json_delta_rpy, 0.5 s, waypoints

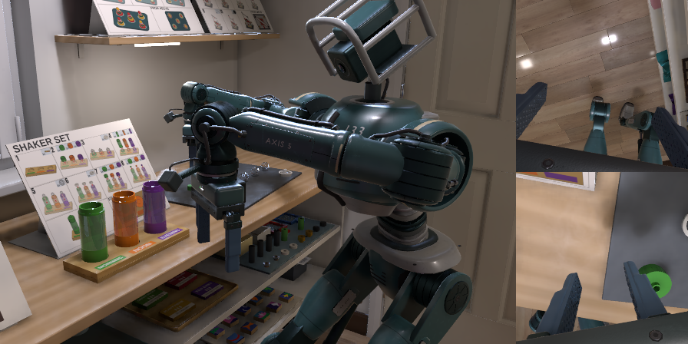R 287 -471 149, 1 1 -100, -56 -83 -1, 46. L 502 212 200, 0 0 -100, 0 -100 0, 110. Base. Camera 799 933 558, -44 -85 -28, -89 45 1

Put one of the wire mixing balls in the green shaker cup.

{"right": {"position": {"x": -103.4, "y": -70.8, "z": -30.0}, "rotation": {"roll": -0.6, "pitch": 0.3, "yaw": 1.0}}, "left": {"position": {"x": -0.5, "y": 0.2, "z": 0.2}, "rotation": {"roll": 0.1, "pitch": 0.0, "yaw": 0.0}}, "base": {"forward": -0.1, "left": -0.1, "turn_left": 0.0}}
